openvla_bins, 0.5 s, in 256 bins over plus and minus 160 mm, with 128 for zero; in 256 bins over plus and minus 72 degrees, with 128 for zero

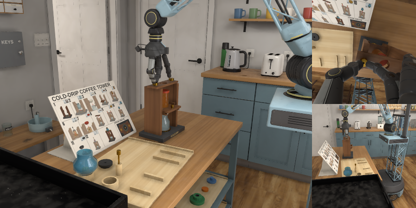R -4 -122 1342, -1 96 29, 41 -26 88, 5, tips 0 -14 173, 30 113 167, 0 15 177, -30 108 169. Camera 1358, 1 -96 -28

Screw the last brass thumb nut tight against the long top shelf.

129 128 129 127 168 140 1 128 130 127 128 121 132 128 125 126 128 125 129
